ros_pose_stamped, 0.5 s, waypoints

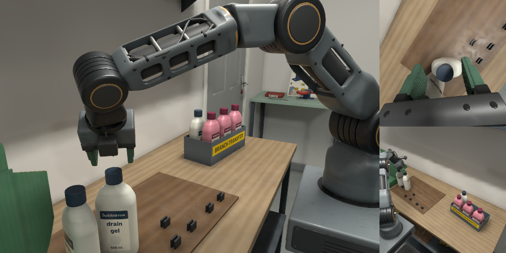R 516 333 244, 35 -41 -85, -76 -65 0, 60. Base. Camera 132 711 456, 46 -84 -28, -88 -48 0
pose: {position: {x: 0.5160, y: 0.3334, z: 0.2440}, orientation: {x: 0.872, y: -0.404, z: 0.252, w: 0.116}}
gripper: {position: 0.0596}
base: {forward: 0.0000, left: 0.0000, turn_left: 0.000}

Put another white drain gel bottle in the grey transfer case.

pose: {position: {x: 0.5176, y: 0.3317, z: 0.2218}, orientation: {x: 0.873, y: -0.404, z: 0.248, w: 0.116}}
base: {forward: 0.0001, left: 0.0000, turn_left: 0.000}
